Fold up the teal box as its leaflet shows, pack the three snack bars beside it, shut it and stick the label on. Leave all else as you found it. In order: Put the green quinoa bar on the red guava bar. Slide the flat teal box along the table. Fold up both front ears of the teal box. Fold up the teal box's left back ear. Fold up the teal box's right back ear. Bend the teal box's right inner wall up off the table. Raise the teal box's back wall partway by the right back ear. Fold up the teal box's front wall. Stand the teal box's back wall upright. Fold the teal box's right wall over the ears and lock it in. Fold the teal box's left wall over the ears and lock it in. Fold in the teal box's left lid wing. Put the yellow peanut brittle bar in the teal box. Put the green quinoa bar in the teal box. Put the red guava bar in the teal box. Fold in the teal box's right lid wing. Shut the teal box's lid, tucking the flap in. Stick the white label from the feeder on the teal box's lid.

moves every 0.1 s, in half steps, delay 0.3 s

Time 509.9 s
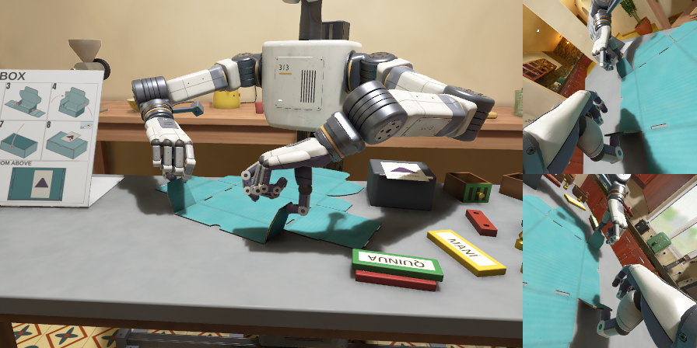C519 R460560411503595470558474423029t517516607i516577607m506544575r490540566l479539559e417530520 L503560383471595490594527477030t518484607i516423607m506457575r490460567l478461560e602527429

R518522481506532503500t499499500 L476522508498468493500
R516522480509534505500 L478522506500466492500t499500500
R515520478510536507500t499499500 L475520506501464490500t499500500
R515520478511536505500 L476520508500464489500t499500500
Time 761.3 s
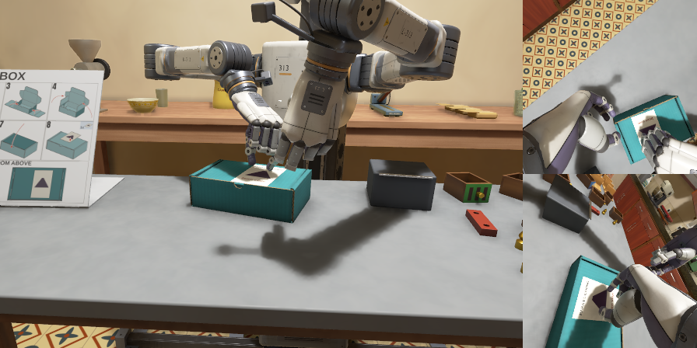C519 R500550419489599491574502433019t515523624i515571625m506543574r490540566l479539559e432503500 L514534387491566574525429566029t515475624i524432625m506432625r490460566l478461560e581497427

R499516499
R500502500
R499490499
R494482486
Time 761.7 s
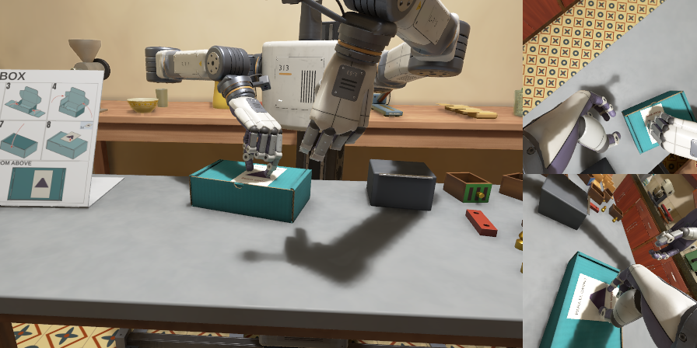C519 R499554417489599491574502433019t515523624i515571625m506543574r490540566l479539559e433506500 L521530384491566574525429566029t515475624i524432625m506432625r490460566l478461560e584496427

R488482475
R487492471
R488506472
R492516482
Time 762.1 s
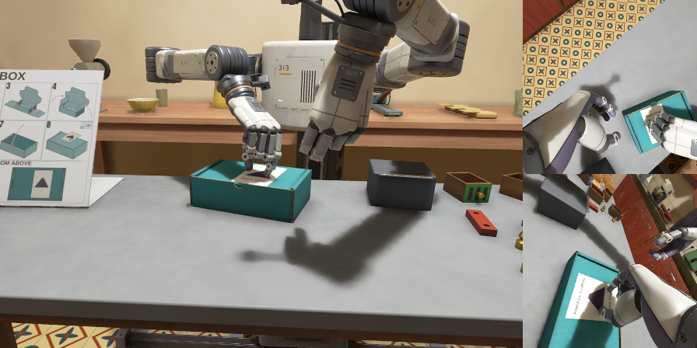C519 R499552416489599491574502432019t515523624i515571625m506543574r490540566l479539559e434505499 L521530384491566574525429566029t515475624i524432625m506432625r490460566l478461560e584496427

R498522493
R500518500
R499510501
R499508501
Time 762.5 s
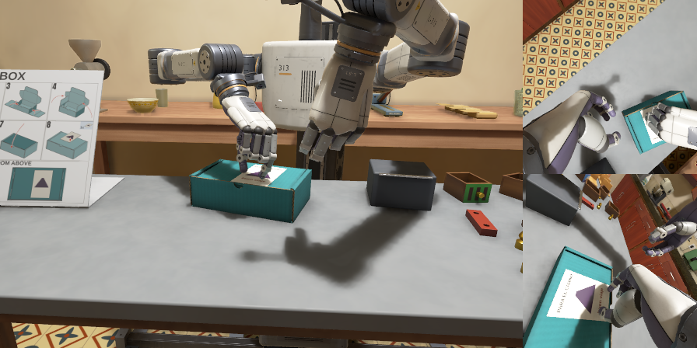C519 R496552411489599491574502433019t515523624i515571625m506543574r490540566l479539559e436506497 L521530384491566574525429566029t515475624i524432625m506432625r490460566l478461560e584496427

hold
hold
R497482500
R494460503e499472501
R482442510 L501500499
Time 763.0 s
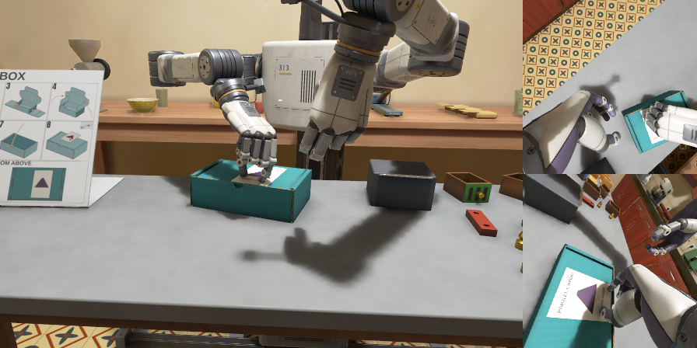C519 R496554411489599491574501432019t515523624i515571625m506543574r490540566l479539559e436508497 L521530385491566574525429566029t515475624i524432625m506432625r490460566l478461560e584496427

R465444522
R443448534
R426454540
R418456546
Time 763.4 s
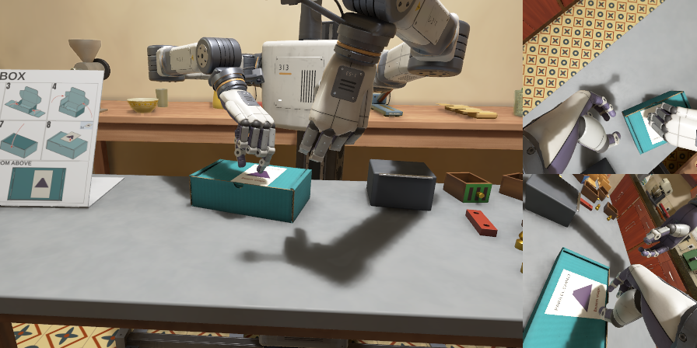C519 R495547411489599491574502433019t515523624i515571625m506543574r490540566l479539559e435503498 L521530384491566574525429566029t515475624i524432625m506432625r490460566l478461560e584496427

R416456547e448484558
R418454549e452482559
R425458544e460486553
R451474528e477494533
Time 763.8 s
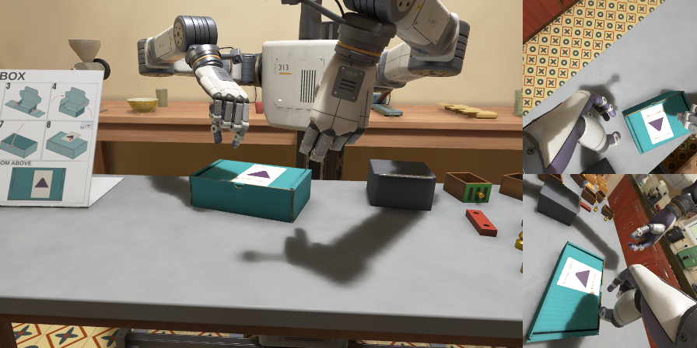C519 R481537419489599491574502432019t515523624i515571625m506543574r490540566l479539559e425501507 L521530384491566574525429566029t515475624i524432625m506432625r490460566l478461560e584496427

Re493498510
hold
hold
R500500500
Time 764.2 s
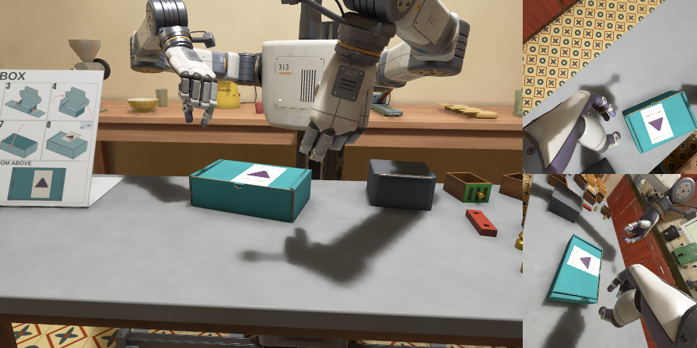C519 R466529428489599490574501432019t515523624i515571625m506543574r490540566l479539559e417498518 L521530385491566574525429566029t515475624i524432625m506432625r490460566l478461560e584496427

hold
hold
hold
hold
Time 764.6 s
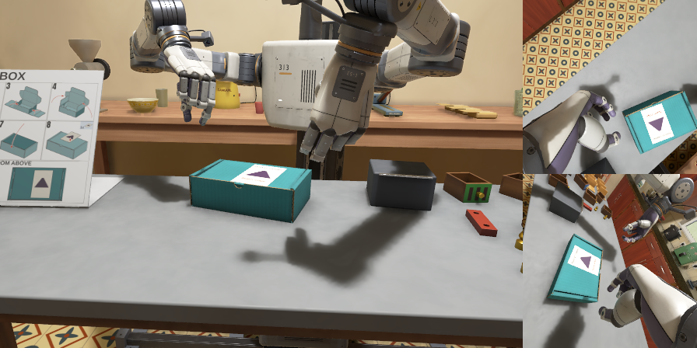C519 R466529428489599491574502433019t515523624i515571625m506543574r490540566l479539559e417498518 L521530384491566574525429566029t515475624i524432625m506432625r490460566l478461560e584496427

hold
hold
hold
hold
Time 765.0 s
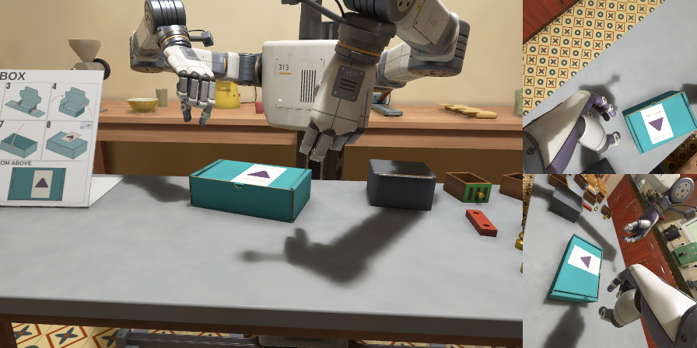C519 R466529428489599491574502432019t515523624i515571625m506543574r490540566l479539559e417498518 L521530384491566574525429566029t515475624i524432625m506432625r490460566l478461560e584496427

hold
hold
hold
hold
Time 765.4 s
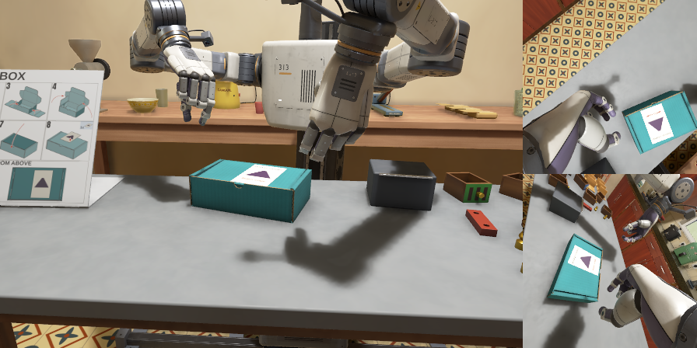C519 R466529428489599491574502432019t515523624i515571625m506543574r490540566l479539559e417498518 L521530384491566574525429566029t515475624i524432625m506432625r490460566l478461560e584496427

done
